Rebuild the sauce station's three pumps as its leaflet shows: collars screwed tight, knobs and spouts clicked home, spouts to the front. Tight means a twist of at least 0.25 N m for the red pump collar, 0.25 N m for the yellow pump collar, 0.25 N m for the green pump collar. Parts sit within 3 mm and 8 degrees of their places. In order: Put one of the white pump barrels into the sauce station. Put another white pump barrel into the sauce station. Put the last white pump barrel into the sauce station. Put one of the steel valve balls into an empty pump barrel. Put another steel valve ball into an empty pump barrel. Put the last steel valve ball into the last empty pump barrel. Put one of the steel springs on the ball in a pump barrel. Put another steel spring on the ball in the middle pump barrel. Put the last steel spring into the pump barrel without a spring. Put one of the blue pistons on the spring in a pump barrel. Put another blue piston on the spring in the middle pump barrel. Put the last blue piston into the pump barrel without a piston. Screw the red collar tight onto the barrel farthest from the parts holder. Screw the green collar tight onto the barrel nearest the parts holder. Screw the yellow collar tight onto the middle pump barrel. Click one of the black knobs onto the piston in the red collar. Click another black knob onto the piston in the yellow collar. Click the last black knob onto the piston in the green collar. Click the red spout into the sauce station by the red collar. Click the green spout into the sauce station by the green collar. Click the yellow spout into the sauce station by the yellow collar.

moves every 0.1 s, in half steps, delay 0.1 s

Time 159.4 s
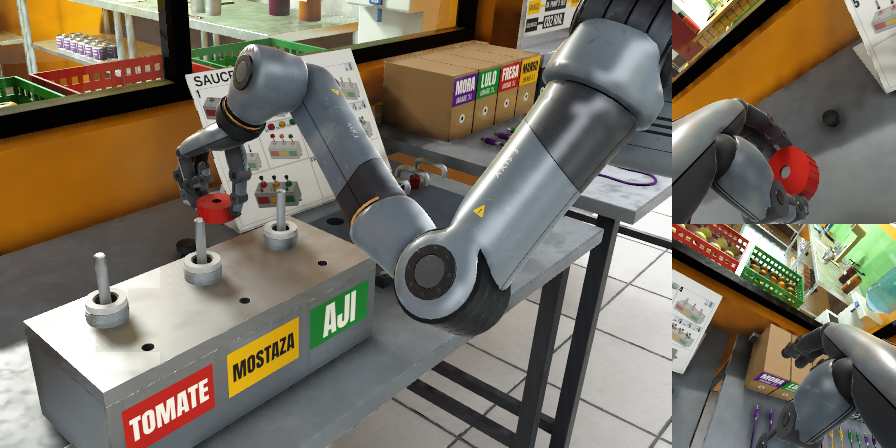C525 R588517586500600499453501588096t517487622i529606623m506607625r482607621e666531563 L458593470499600500585501447049t516486624i526421625m506421624r487458557e528580389

L471442415499498499500
L471442412500498500500
L471448410500498500500
L470452408499496499500
L468458407
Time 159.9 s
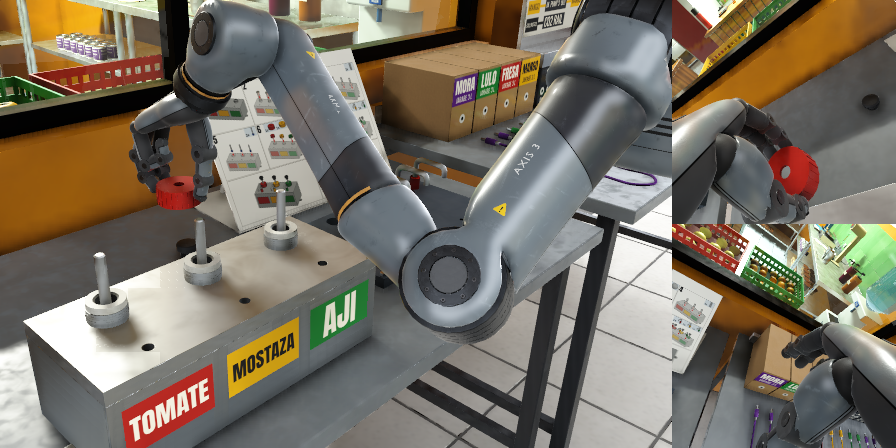C525 R588517586500600499453501588096t517487622i529606623m506607625r482607621e666531563 L450578446500600501586501449049t516486624i526421625m506421624r486458557e527574378

L468472404
L467484403500498500500
L467498403
L468506407499498501500
L477508427
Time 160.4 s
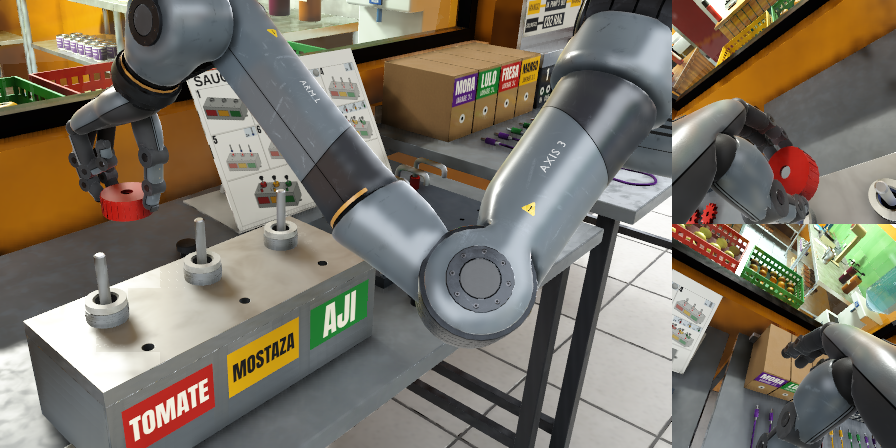C525 R588517586500600499453501588096t517487622i529606623m506607625r482607621e666531563 L441571420500600501587500451049t516486624i526421625m506421624r486458557e528570370

L486506452500498500500
L493504479
L497500494
L500500500
hold
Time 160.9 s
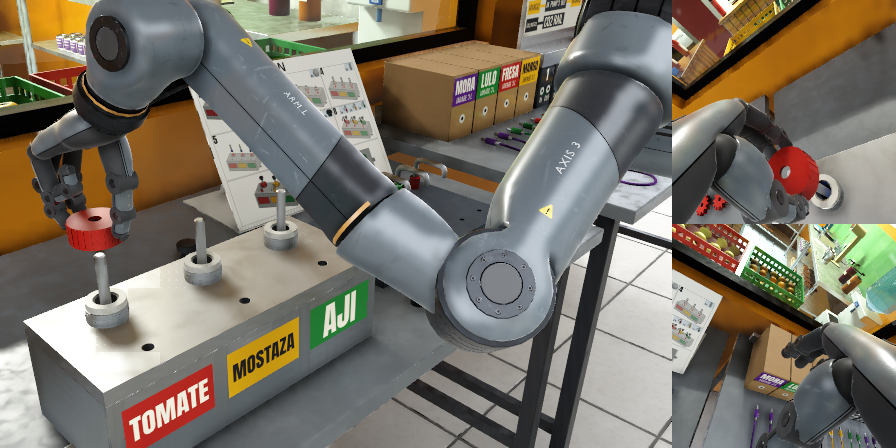C525 R588517586500600499453501588096t517487622i529606623m506607625r482607621e666531563 L438573409500600500588500452049t516486624i526421625m506421624r486458557e530569367

hold
hold
L500514500
L499530501501500501500
L499538501
L499538501501500501500
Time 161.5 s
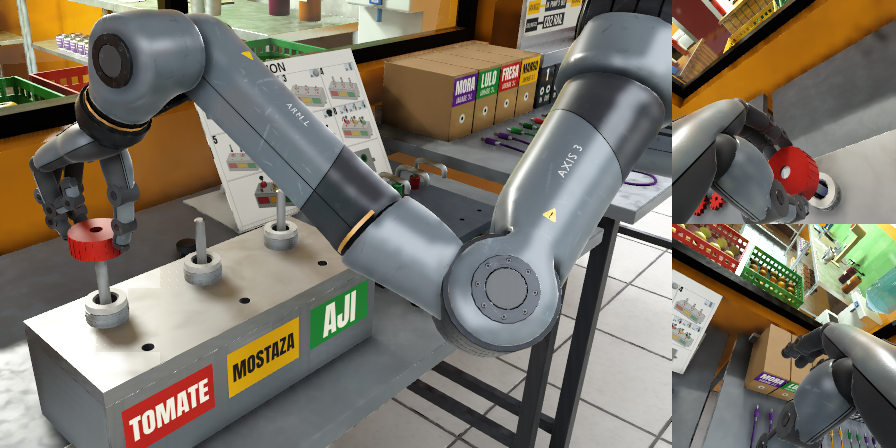C525 R588517586501600499453501588096t517487622i529606623m506607625r482607621e666531563 L437577409500600501588501452049t516486624i526421625m506421624r486458557e531570368

L500534503
L501528501
L500524500
L500524500
L500534500
